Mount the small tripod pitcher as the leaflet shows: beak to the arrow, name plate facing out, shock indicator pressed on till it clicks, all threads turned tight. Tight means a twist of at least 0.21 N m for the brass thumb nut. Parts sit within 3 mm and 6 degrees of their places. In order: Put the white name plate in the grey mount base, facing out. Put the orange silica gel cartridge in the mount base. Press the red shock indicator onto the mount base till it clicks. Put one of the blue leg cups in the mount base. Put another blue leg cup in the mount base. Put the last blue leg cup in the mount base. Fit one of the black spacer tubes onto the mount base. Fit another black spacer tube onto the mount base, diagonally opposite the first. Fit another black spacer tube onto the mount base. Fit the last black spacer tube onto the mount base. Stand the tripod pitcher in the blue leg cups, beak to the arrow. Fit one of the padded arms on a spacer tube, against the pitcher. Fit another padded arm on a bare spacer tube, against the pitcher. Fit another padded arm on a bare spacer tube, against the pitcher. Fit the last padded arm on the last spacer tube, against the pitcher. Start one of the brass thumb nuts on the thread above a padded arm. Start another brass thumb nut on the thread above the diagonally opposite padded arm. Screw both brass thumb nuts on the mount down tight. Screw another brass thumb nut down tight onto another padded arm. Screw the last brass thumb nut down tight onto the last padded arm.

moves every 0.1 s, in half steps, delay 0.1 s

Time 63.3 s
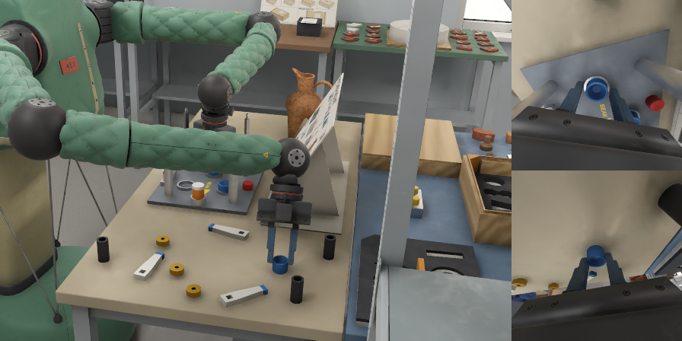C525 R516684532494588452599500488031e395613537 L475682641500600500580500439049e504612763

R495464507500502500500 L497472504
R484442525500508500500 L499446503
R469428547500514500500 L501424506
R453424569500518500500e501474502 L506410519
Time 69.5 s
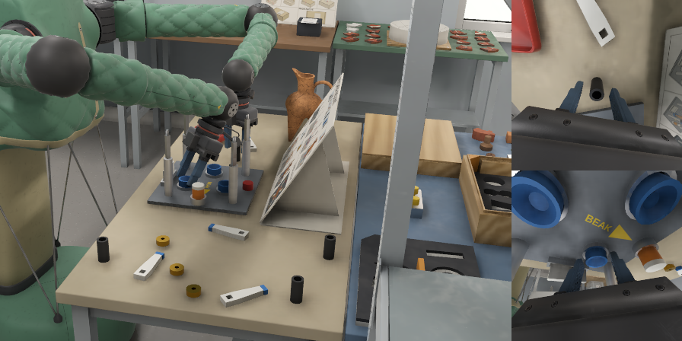C525 R458681620460588474554500416049e404585545 L489681673500600500580500440049e502612797

L499502503
hold
L499498503500500500460
L498496501500500500460
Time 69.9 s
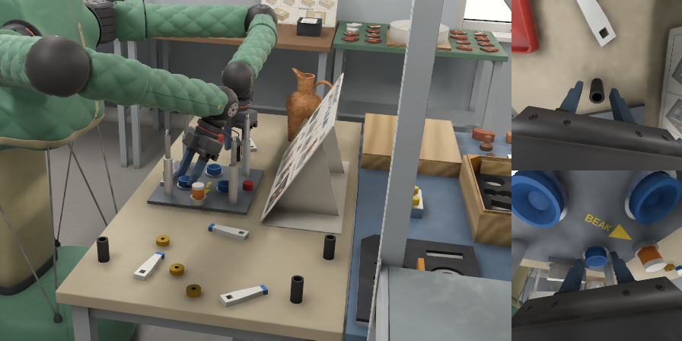C525 R457681620460588474554500416049e404585545 L489682673500600500580500440043e502613797

L498496501500500500460
L498496501500500500477
hold
hold
L499498503
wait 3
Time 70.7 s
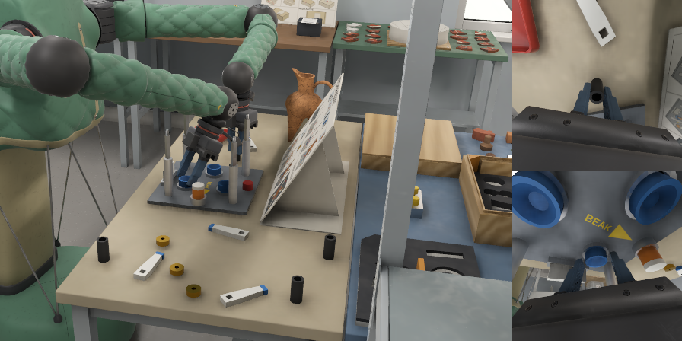C525 R458681620460588474554500416049e404585545 L489682673500600500580500440022e502613797

R498486501 L498484501
R500470500 L499466498499502498500
R502444492 L501438486499504498500
R506422478501500497500 L505416472500506500500
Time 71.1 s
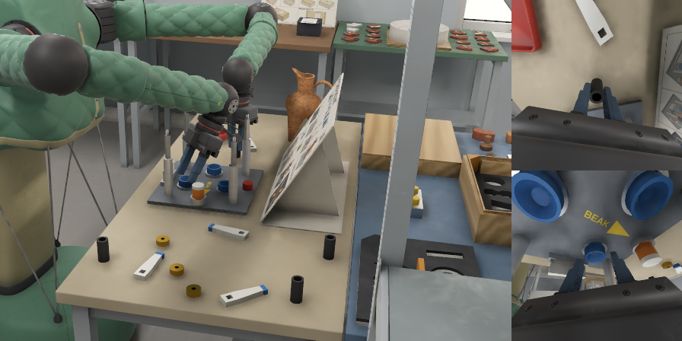C525 R458677620460588474554500416049e403583545 L489678672500600500579500439022e502612797

R514410451503500494500e454468482 L509396458500506500500e504452457
R519414426505500493500e440474474 L510386451500508500500e502446449
R523428410507500492500e434490470 L509382450500508500500e504448445
R526444397506500490500e432504467 L511382446500510500500e501450440
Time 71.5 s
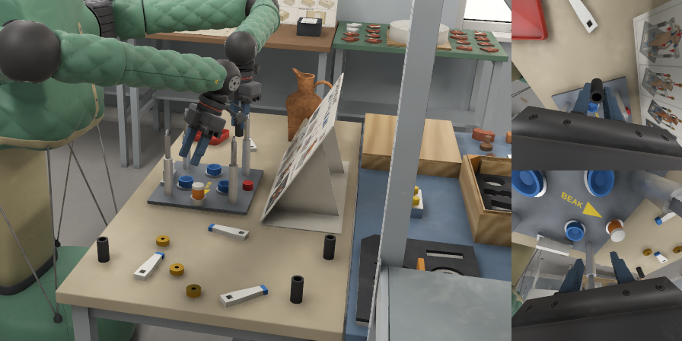C525 R461660608464590477554500416049e392577541 L491656663500600500576500435022e503601790

R522462390507500487500e431516465 L514388442500510500500e498452435
R516478387508500486500e429524466 L514398442500510500500e498456433
R503496384508500486500e424530466 L512414443500510500500
R489512388507500485500e420540466 L512436450500508500500
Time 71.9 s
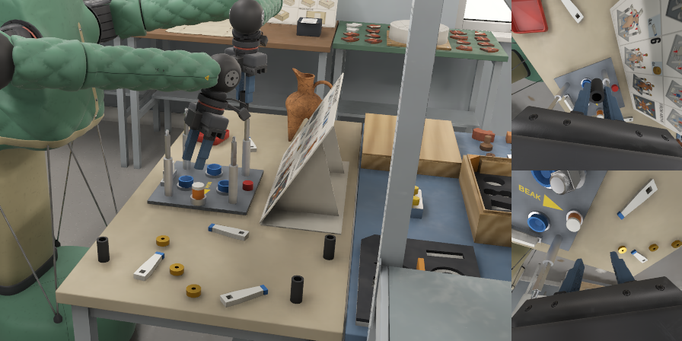C525 R465654581473595484554501416049e370580531 L495632649500600500571500429022e502587774

R472524395507500485500e411548467 L509464463500506500500
R455532401507500485500e400554468 L506486474497504499500
R439536413507500485500e394556473 L503504489
R426536419507500485500e381554478 L500512500499502498500
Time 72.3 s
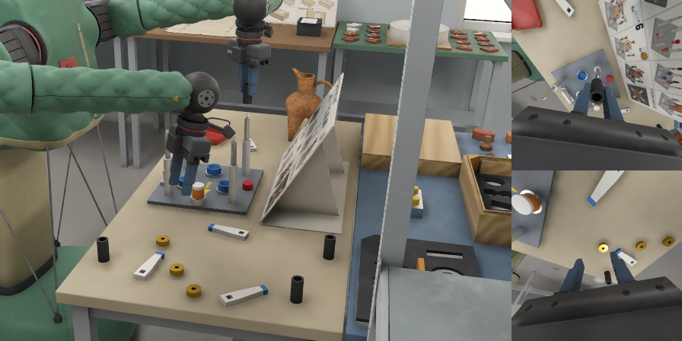C525 R459660562483598489554500416049e354588525 L496628643500600500569500427022e502585769

R415532428508500486500 L497510504
R409526438508500486500 L497504504500500500500
R403522444507500487500
R408516452506500490500
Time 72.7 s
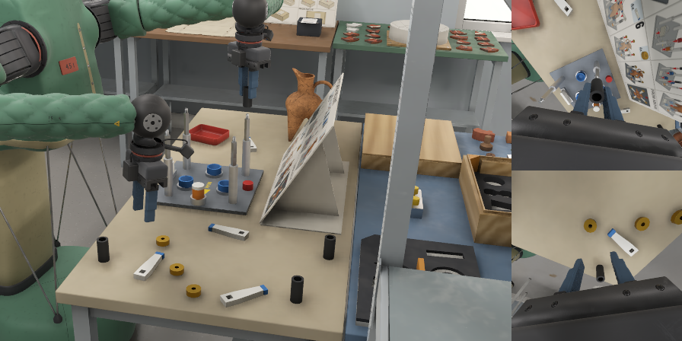C525 R441667547493600496554500416049e324601522 L496630643500600500568500427022e502587769

R423510463505500493500
R436508471505500493500 L501498502
R456506483
R475504491501500497500
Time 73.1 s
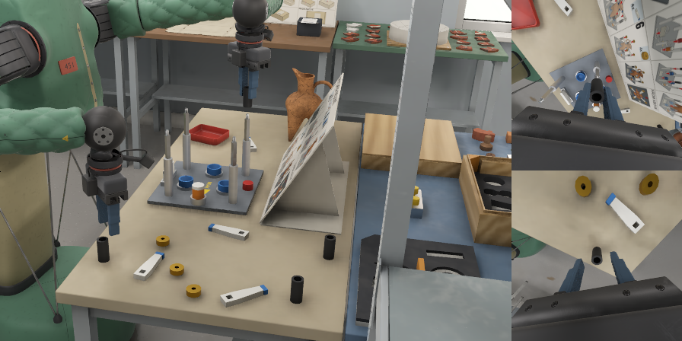C525 R424670539500600500554500416049e299614525 L496630643500600500568500427022e502587769

R489500497 L499498503
hold
hold
hold
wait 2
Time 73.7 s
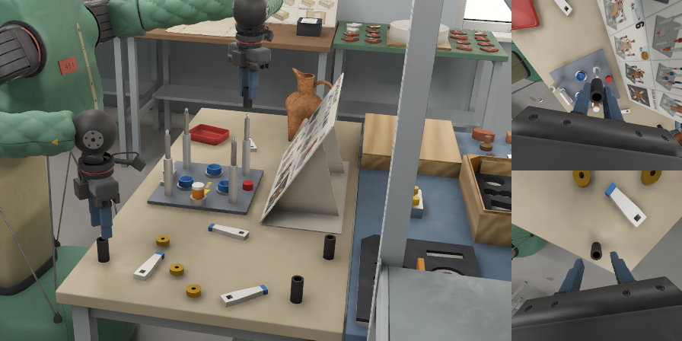C525 R423671538500600500554500416049e297615526 L496631642500600500568500427022e502587769

R499494503
hold
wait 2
L499506503
L499518503
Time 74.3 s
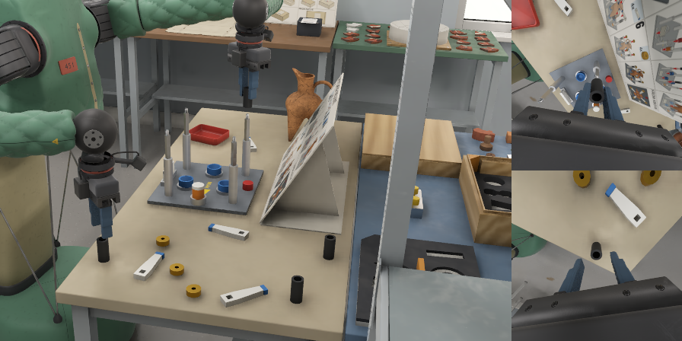C525 R423671538500600500554500416049e297615526 L496631642500600500568500427022e502587769

L497524504
L497524504
L499524503
L499526503
